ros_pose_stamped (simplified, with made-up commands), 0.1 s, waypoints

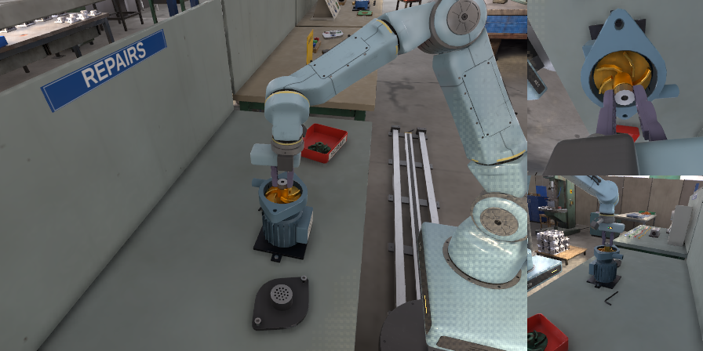R 529 68 186, 1 2 -100, 99 12 1, 22. Camera 388 629 648, 26 -75 -61, -96 -29 -6
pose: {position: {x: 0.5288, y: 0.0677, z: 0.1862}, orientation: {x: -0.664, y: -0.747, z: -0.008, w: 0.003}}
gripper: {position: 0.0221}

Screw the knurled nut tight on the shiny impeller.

pose: {position: {x: 0.5295, y: 0.0750, z: 0.1862}, orientation: {x: -0.871, y: -0.491, z: -0.003, w: 0.003}}
gripper: {position: 0.0105}
